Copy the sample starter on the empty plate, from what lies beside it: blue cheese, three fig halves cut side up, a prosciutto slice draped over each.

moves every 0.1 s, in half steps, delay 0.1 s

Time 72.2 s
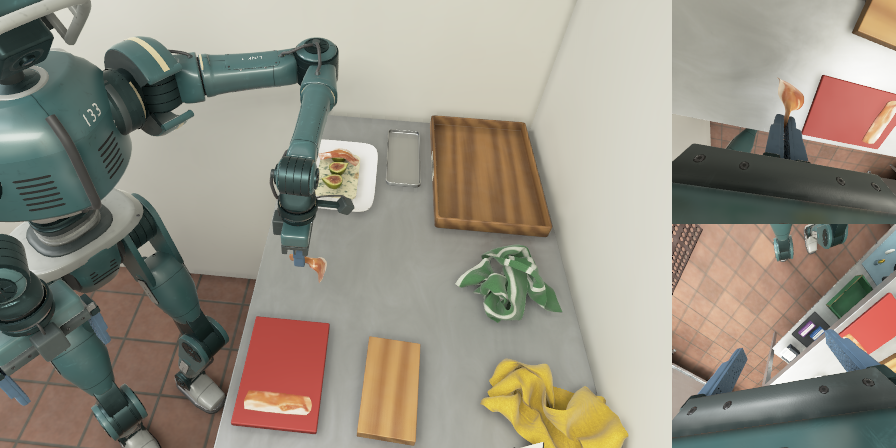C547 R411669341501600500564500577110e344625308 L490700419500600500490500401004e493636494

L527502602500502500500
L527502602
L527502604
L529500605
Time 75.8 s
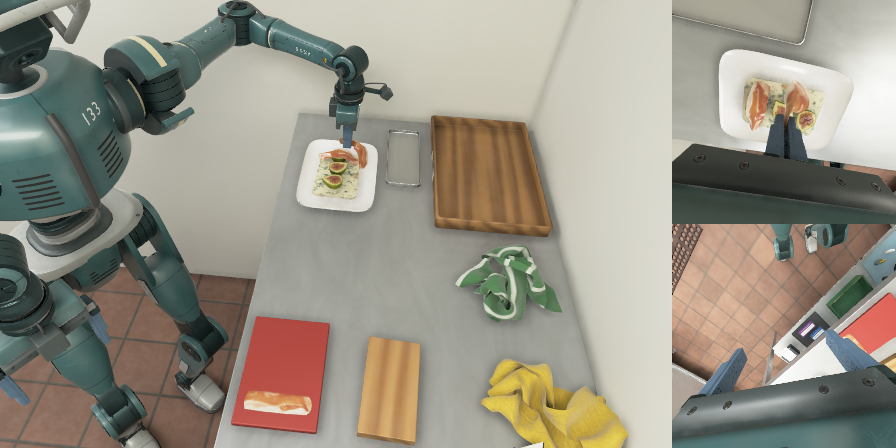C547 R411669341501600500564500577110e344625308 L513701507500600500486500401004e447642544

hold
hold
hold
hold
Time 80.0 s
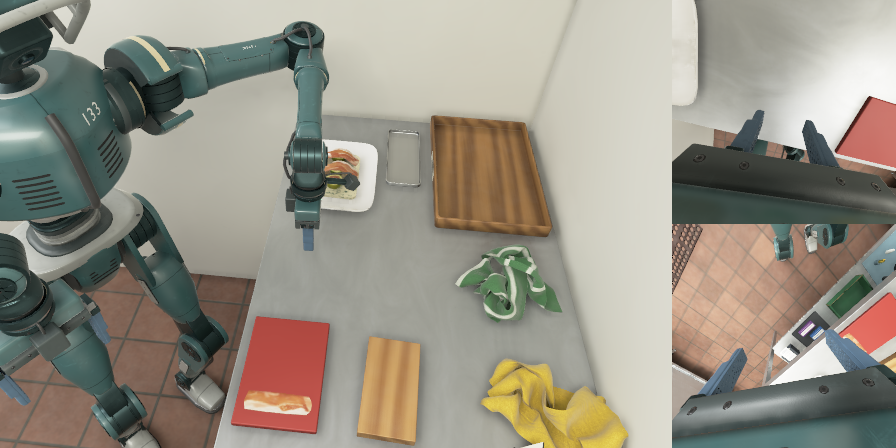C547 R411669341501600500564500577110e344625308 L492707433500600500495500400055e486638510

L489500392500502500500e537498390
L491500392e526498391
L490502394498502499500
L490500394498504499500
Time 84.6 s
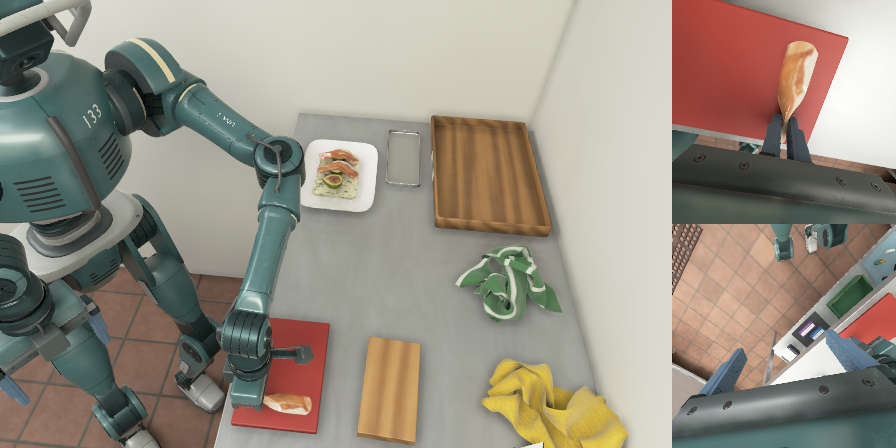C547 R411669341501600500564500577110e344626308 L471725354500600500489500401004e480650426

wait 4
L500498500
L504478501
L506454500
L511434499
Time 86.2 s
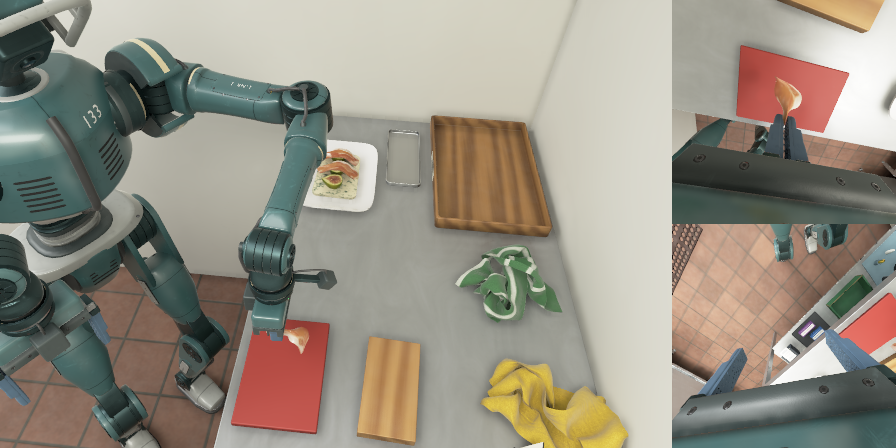C547 R411669341501600500564500577110e344626308 L482700378500600500489500401004e494634455

L527502604
L528502606
L528502606
L527502604
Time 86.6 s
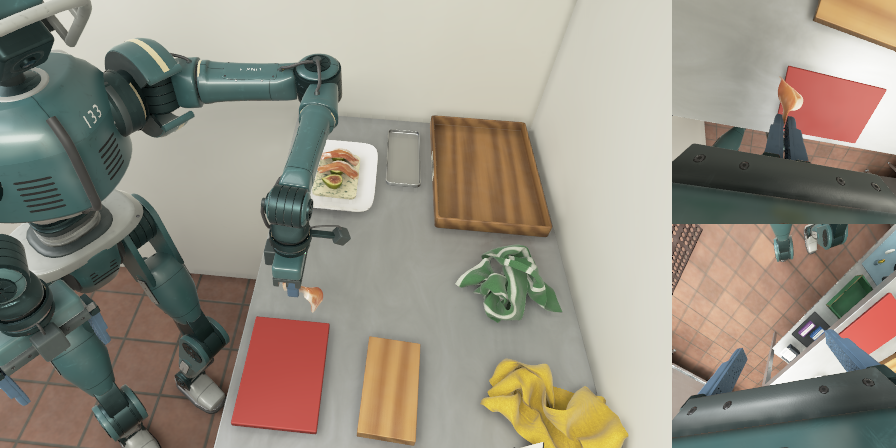C547 R411669341501600500564500577110e344626308 L488700401501600499488499401004e496635479

L527502604e483496607
L528502606502502501500
L528502606
L527502604
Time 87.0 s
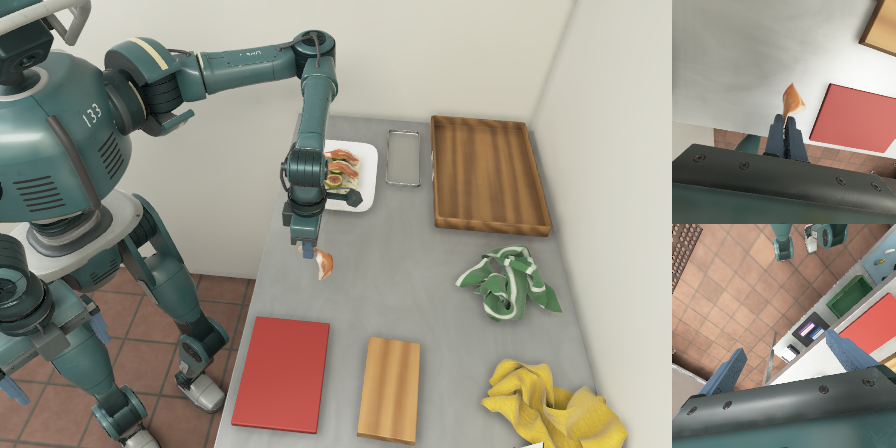C547 R411669341501600500564500577110e344625308 L493700422500600500488500401004e492635497

L527500604
L529500605
L529502605500502500500
L526502606
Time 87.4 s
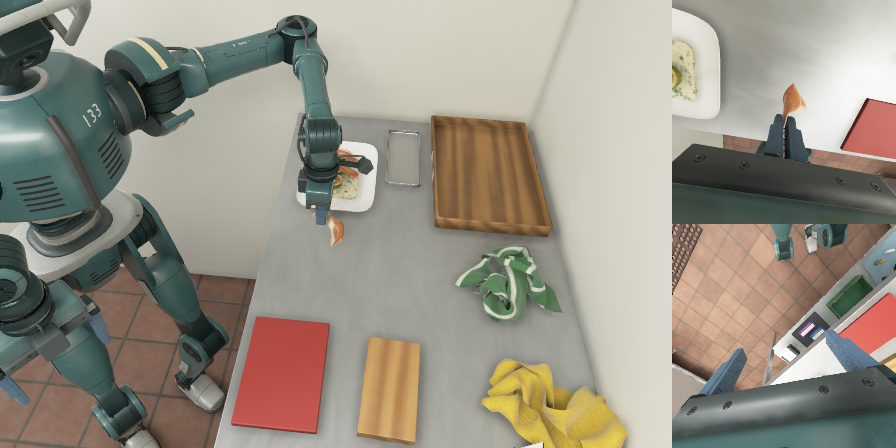C547 R411669341501600500564500577110e344625308 L499700445500600500488500401004e481637518

L526502606
L529502605
L529502603
L526502600
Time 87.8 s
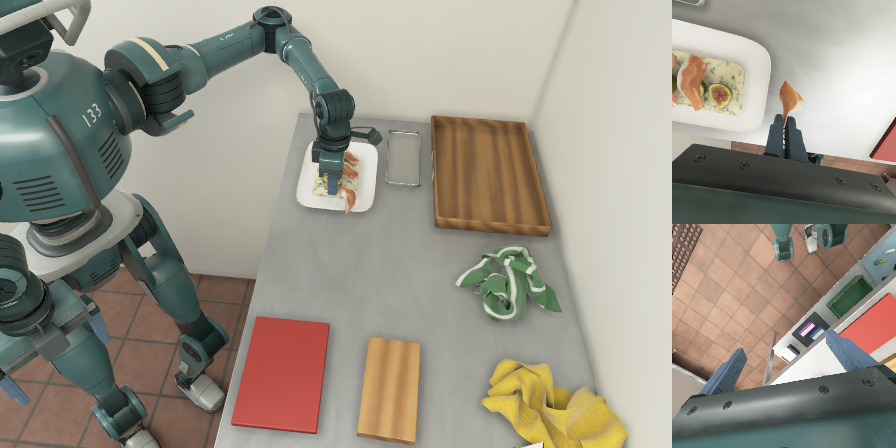C547 R411669341501600500564500577110e344625308 L505701471500600500487499401004e463640536

L523500593e448512532
L521500578e459514524
L517500560500502500500
L512502542
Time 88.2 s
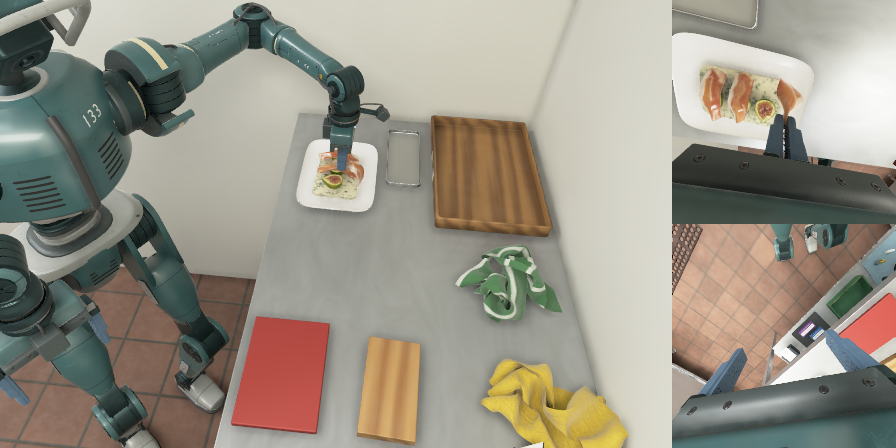C547 R411669341501600500564500577110e344625308 L510701488500600500487500401004e455642541

L508500527
hold
L501500502
hold
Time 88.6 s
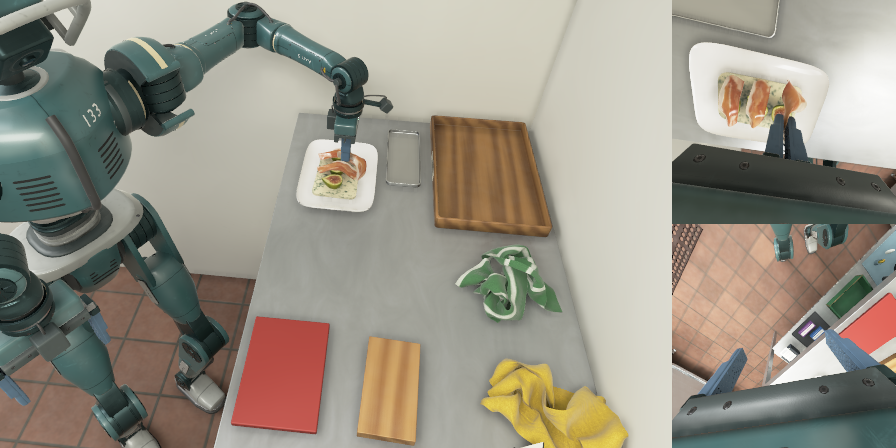C547 R411669341501600500564500577110e344625308 L511701495500600499486499401004e453642542

hold
hold
hold
hold
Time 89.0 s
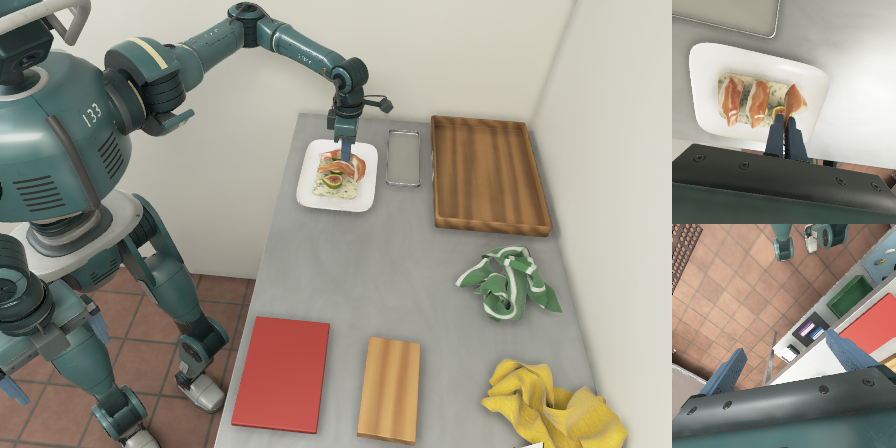C547 R411669341501600500564500577110e344625308 L512701495500600500486500401004e453642542

hold
hold
hold
hold
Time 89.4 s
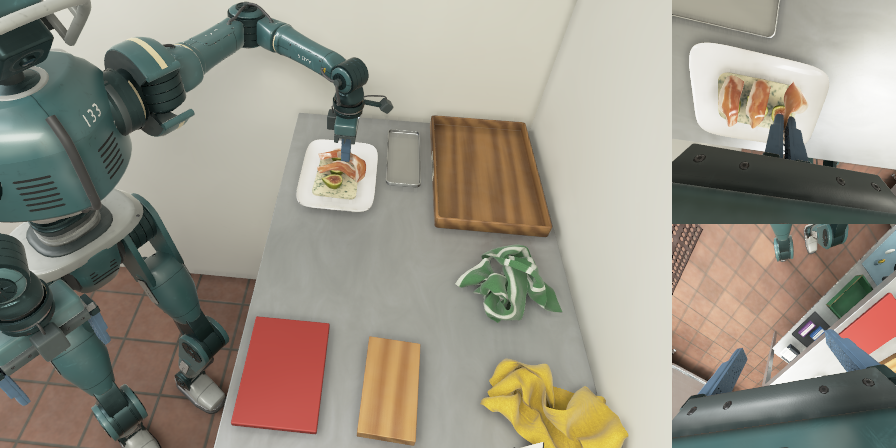C547 R411669341501600500564500577110e344625308 L512701495500600500486500401004e453642542

hold
hold
hold
hold
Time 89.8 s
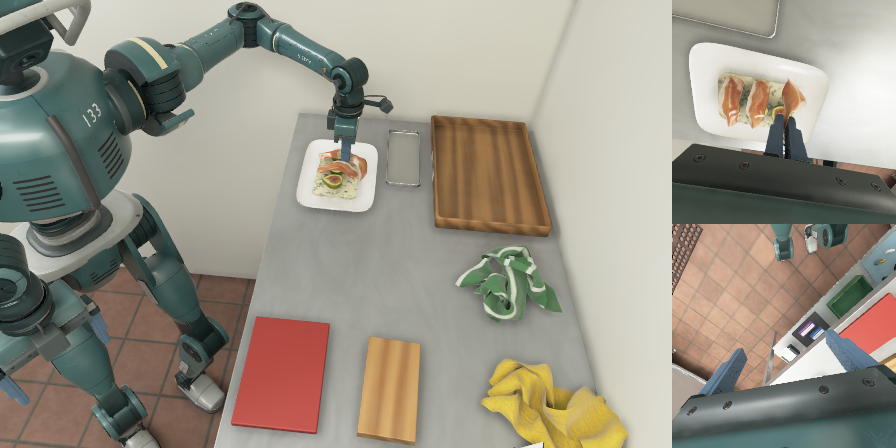C547 R411669341501600500564500577110e344625308 L512701495500600500486500401004e453642542

hold
hold
hold
hold
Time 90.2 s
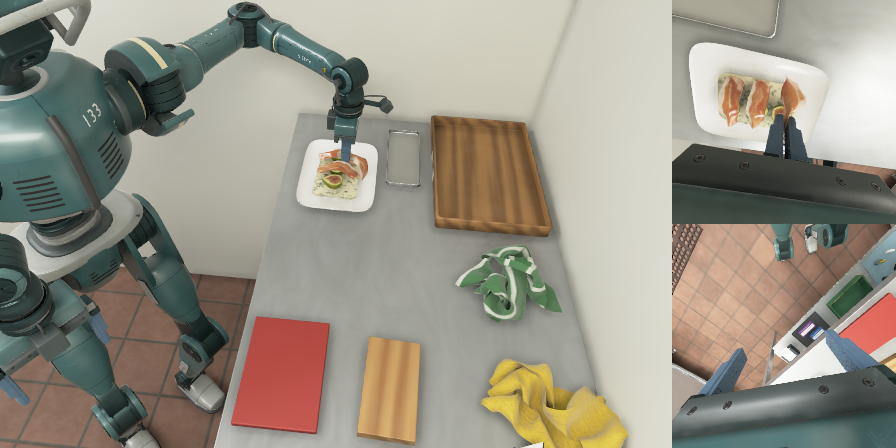C547 R411669341501600500564500577110e344625308 L512701495500600500486500401004e453642542

hold
hold
hold
hold
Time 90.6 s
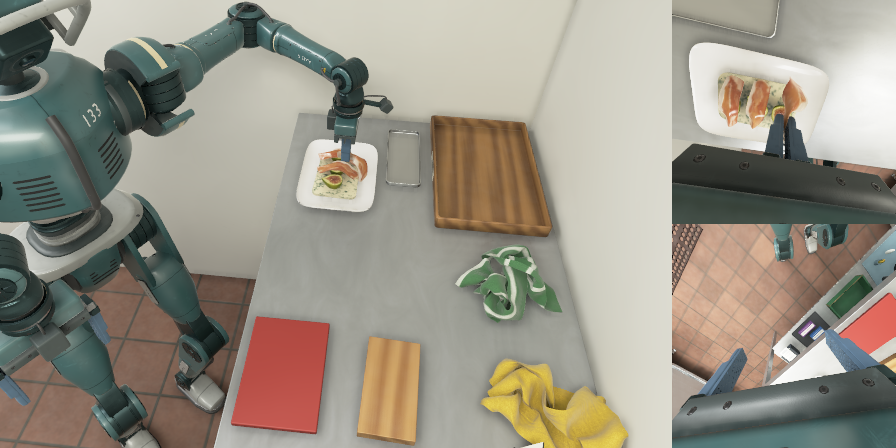C547 R411669341501600500564500577110e344625308 L512701495500600500486500401004e453642542

hold
hold
hold
hold
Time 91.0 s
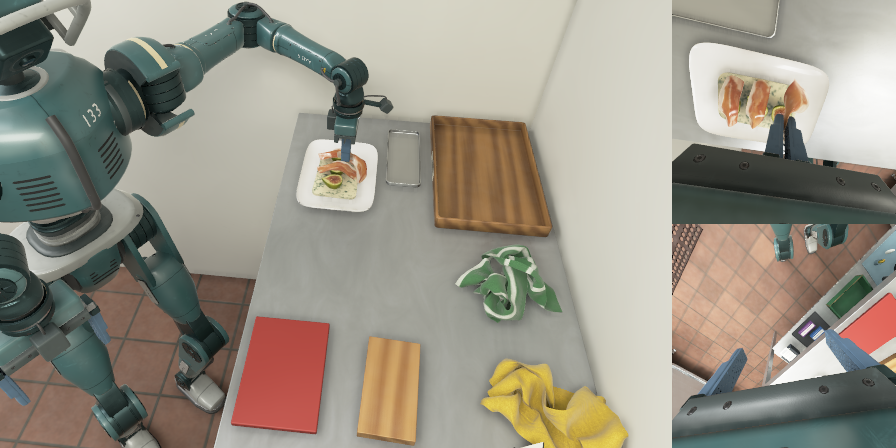C547 R411669341501600500564500577110e344625308 L512701495500600500486500401004e453642542

hold
hold
hold
hold
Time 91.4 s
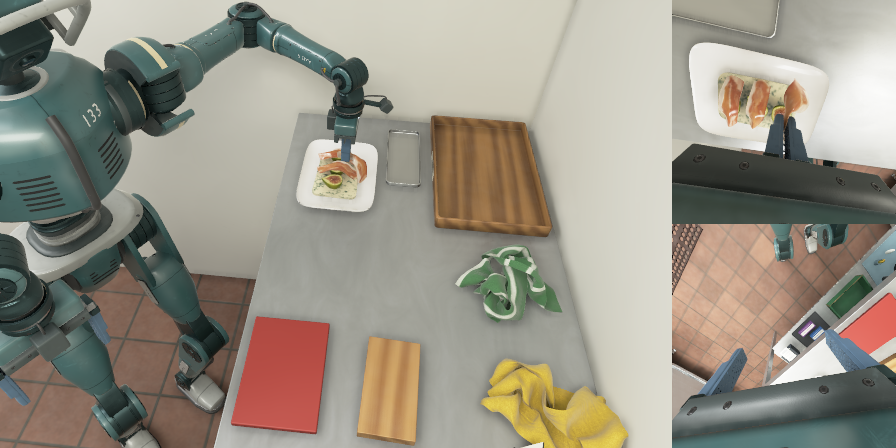C547 R411669341501600500564500577110e344625308 L512701495500600500486500401004e453642542

hold
hold
hold
hold
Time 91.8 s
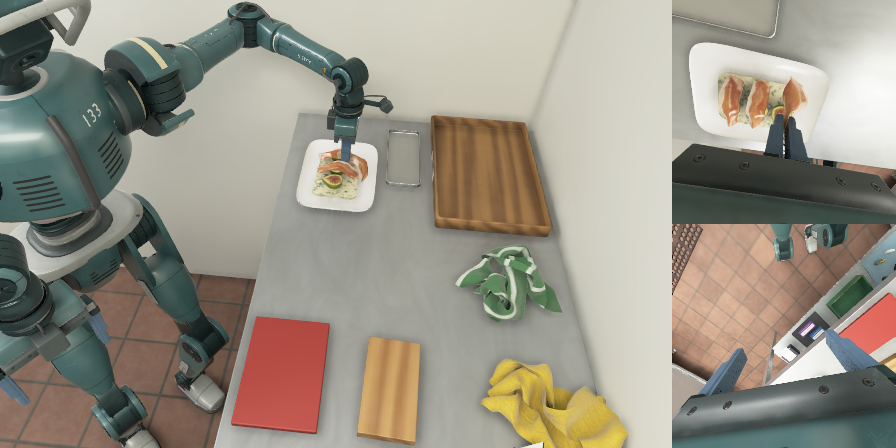C547 R411669341501600500564500577110e344625308 L512701495500600500486500401004e453642542

hold
hold
hold
hold
